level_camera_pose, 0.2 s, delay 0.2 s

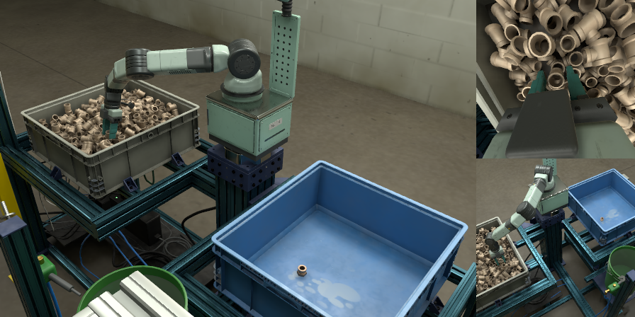R -556 999 1724, -19 96 -20, -71 0 70, 43. Camera 1885, 0 55 84, 100 -1 0
R361750681481596480429500570043

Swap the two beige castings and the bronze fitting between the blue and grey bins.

R362733680481596480429500570083
